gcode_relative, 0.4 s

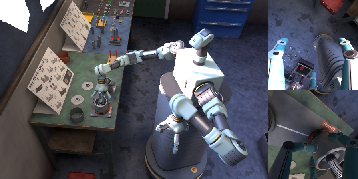R 578 -217 51, 9 28 -96, 31 91 29, 59, tips 0 -4 129, 48 28 143, -47 27 143. L 305 368 385, 0 0 -100, 72 -70 0, 142, tips 0 82 147, 71 -41 147, -71 -41 147. Base. Camera 660 926 1390, -18 -65 -73, -97 25 2

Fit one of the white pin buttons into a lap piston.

T1 G91 G1 X1.1 Y3.2 Z-0.4 A0.0 B0.0 C0.0 S65.8
T1 M100 (index) 4.1 1.6 1.1
T1 M100 (middle) -5.3 2.6 0.8
T2 G91 G1 X-0.1 Y-0.3 Z0.1
